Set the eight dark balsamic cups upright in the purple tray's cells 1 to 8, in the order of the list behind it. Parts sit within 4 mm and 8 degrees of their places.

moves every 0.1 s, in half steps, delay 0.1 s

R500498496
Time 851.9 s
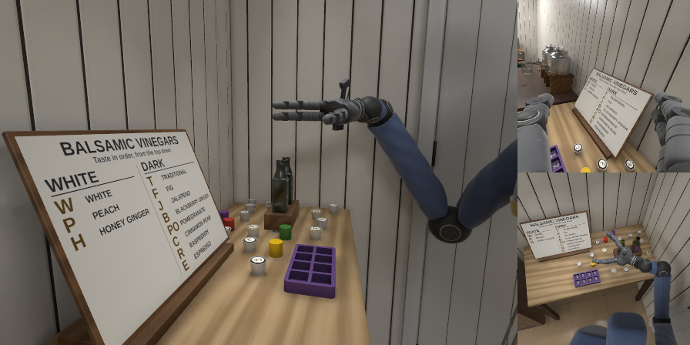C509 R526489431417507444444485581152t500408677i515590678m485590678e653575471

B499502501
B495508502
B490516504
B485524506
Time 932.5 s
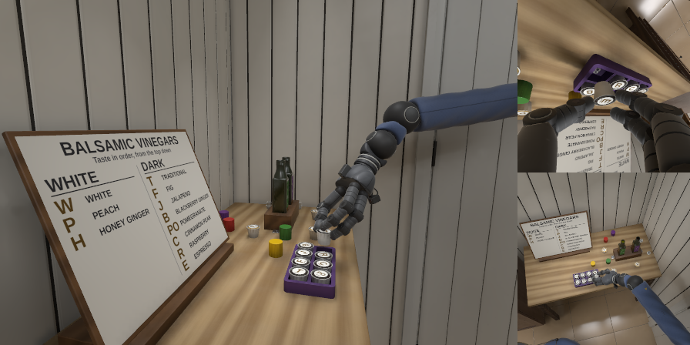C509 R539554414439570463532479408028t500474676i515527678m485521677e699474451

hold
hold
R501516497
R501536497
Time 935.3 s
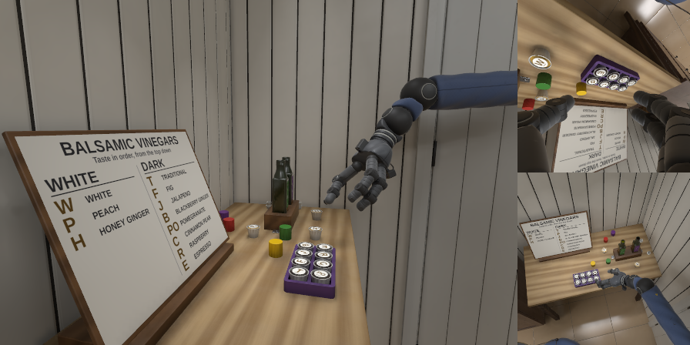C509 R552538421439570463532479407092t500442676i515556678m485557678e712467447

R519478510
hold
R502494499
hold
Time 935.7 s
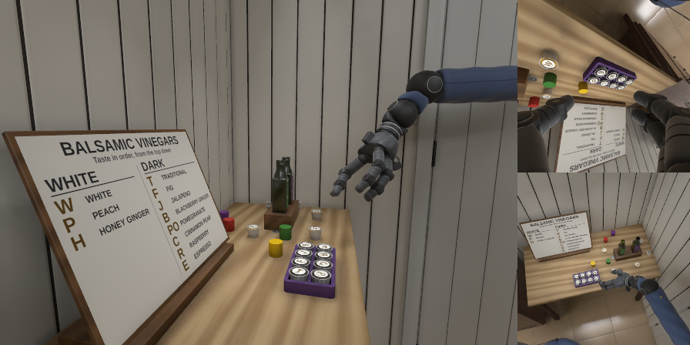C509 R556535424439570463532479408092t500442676i515556678m485557678e717465445

hold
hold
hold
hold
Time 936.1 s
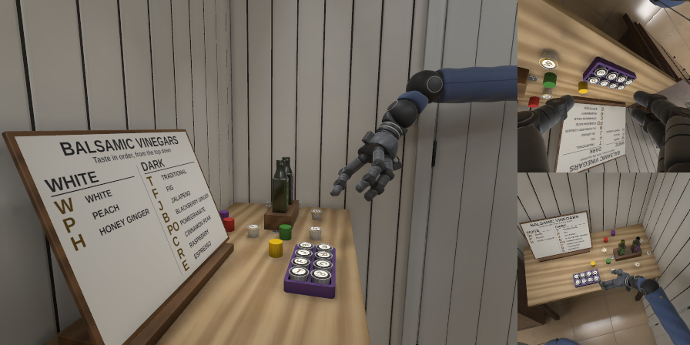C509 R556534424439570463532479408092t500442676i515556678m485557678e717465445

hold
hold
hold
hold
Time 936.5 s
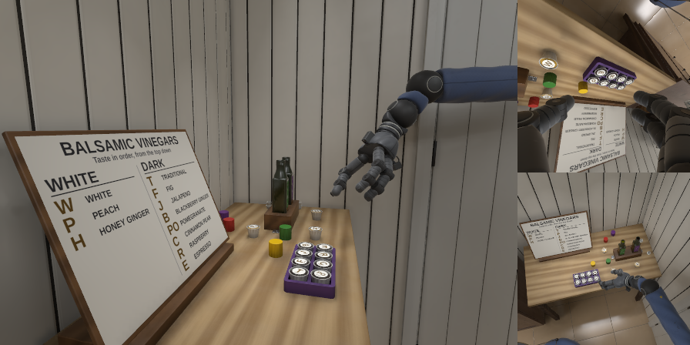C509 R556534424439570463532479408092t500442676i515556678m485557678e717465445

done
